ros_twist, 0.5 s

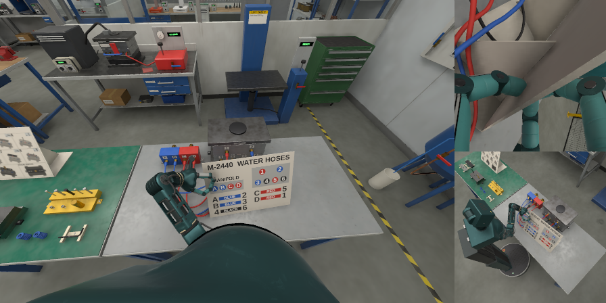R 401 147 178, 29 -81 -50, -69 -54 48, 1, tips 0 -13 137, 6 3 136, -5 3 136. Base. Camera 103 16 800, 61 14 -78, 22 -98 0

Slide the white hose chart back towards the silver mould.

twist: {linear: {x: 0.012, y: -0.061, z: 0.000}, angular: {x: 0.00, y: 0.00, z: 0.00}}
gripper: {position: 0.013}
thumb: {thumb_x: 0.000, thumb_y: 0.000, thumb_z: 0.000}
index: {index_x: 0.000, index_y: 0.000, index_z: 0.000}
middle: {middle_x: 0.000, middle_y: 0.000, middle_z: 0.000}
cmd_vel: {linear: {x: 0.000, y: 0.000}, angular: {z: 0.000}}
